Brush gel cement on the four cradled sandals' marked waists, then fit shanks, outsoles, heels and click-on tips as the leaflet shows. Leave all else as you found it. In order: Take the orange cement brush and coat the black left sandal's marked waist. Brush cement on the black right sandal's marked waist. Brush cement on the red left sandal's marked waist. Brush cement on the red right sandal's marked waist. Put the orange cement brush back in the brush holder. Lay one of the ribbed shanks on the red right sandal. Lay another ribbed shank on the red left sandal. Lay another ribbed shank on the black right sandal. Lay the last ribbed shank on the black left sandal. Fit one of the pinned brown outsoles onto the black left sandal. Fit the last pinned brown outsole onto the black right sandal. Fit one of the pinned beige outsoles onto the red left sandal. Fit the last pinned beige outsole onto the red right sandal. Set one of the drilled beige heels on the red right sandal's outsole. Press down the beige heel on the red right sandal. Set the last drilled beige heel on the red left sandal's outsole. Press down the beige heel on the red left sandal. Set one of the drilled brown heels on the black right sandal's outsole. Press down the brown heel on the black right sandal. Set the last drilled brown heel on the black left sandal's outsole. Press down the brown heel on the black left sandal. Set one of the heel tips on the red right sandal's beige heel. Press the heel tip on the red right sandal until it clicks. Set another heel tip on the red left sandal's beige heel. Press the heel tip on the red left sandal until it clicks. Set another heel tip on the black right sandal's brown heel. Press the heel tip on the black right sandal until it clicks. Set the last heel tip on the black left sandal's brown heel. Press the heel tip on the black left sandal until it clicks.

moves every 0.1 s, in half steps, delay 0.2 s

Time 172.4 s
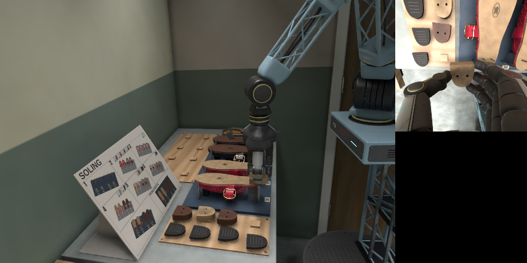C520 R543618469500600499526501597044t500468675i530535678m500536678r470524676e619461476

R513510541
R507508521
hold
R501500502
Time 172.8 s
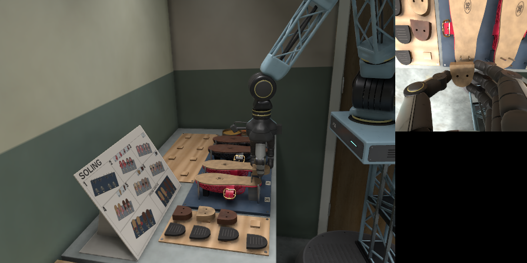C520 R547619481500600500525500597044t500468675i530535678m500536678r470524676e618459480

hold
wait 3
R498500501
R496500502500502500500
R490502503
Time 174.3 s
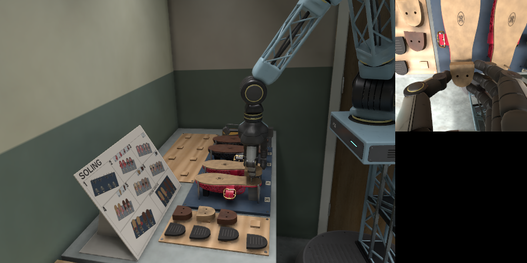C520 R540622484501600504530496595044t500468675i530535678m500536678r470524676e612464475

R498518501
R500522500t500519495
R500528500
R501528502
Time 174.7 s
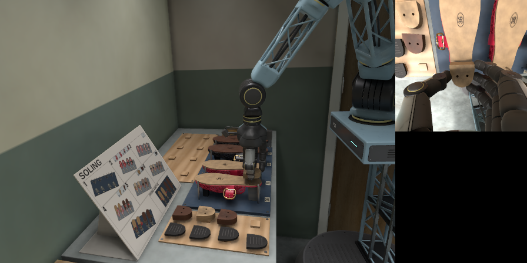C520 R539624484501600504531496595045t500467675i530536678m500536678r470524676e610465474

R503526501
hold
Rt500522494r500499500
hold
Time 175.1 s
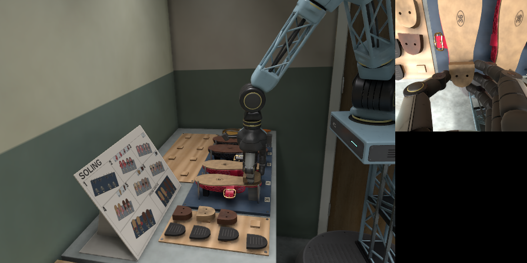C520 R539628484500600504530496595047t500466676i530536678m500536678r470524675e608467473

hold
R500508500502500499500t500512497i500491498m500490498r500499500
Rt500500499i500499500m500499500r500499500
Rt500499500i500501500m500501500r500501500
hold
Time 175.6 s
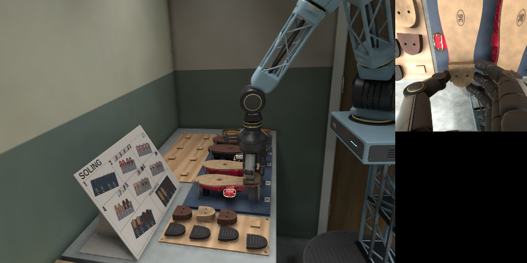C520 R539628484500600504530496595048t500465676i530537678m500537678r470524676e608467473

Rt500499500r500502500
Ri500501500m500501500r500502500
Rt500495500i500504500m500504500r500506500
Rt500491500i500509500m500508500r500515501
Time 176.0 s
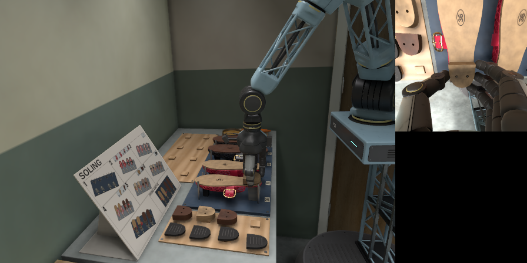C520 R539629484501600504531496595052t500463676i530538678m500538678r470525676e607468472

Ri500507500m500507500r500515502
Rt500495500i500503500m500503500
Ri500499500m500499500
Ri500497500m500497500
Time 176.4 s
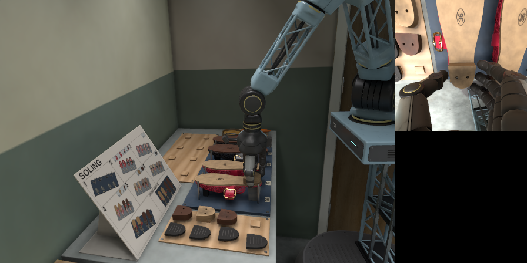C520 R539629484501600504530496595066t500456676i530545678m500545678r470539677e607468472

Rm500498500r500501500
R500498500r500501500
hold
hold
R501498502
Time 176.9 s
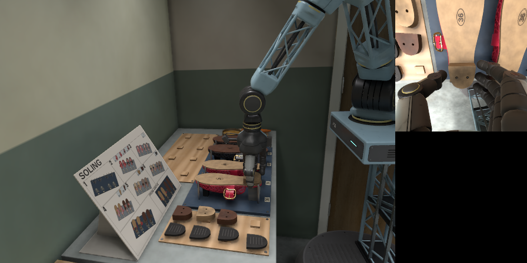C520 R539629484501600504530496595065t500455676i530543678m500543678r470542678e607467472

R501494502
R500488500
R500480500
R500474500
R502472499
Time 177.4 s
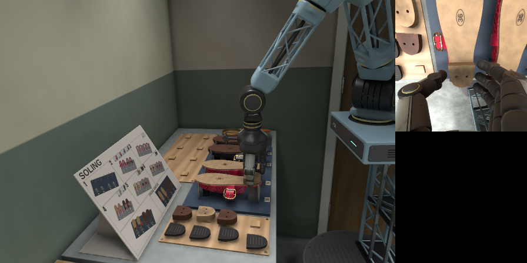C520 R539628484501600504530496595065t500455676i530543678m500543678r470542678e609466473

R502478499
R500488500
hold
hold
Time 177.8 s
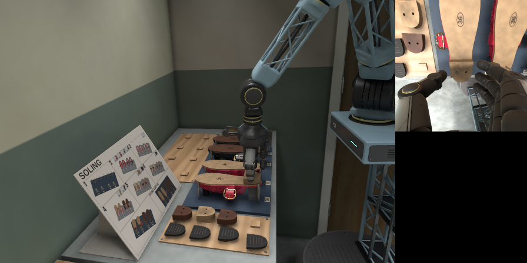C520 R540623484501600504530496595065t500455676i530543678m500543678r470542678e612464474

hold
R500498500t500503500i500496500m500496500r500497500
R498498501t500507500i500493500m500493500r500493500
Rt500510500i500490500m500490500r500490500
R496500502498498501500t500512500i500489500m500489500r500489500
